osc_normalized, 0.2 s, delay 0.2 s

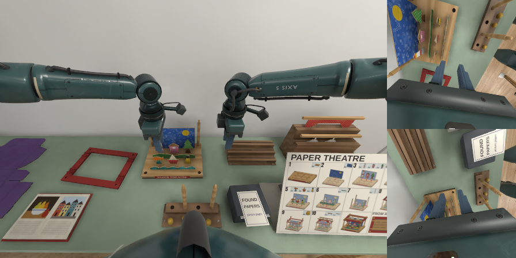R 481 -121 242, 0 0 -100, -100 0 0, 30. L 470 120 243, 0 0 -100, -100 1 0, 30. Base. Head 0 41. Camera 113 0 626, 75 0 -66, 0 -100 0

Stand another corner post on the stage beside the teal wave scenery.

[0.000, 0.000, 0.000, 0.000, 0.000, 0.000, 0.45, -0.167, -0.096, -0.008, 0.000, 0.000, 0.000, 0.45, 0.000, 0.000, 0.000, 0.000, 0.000]
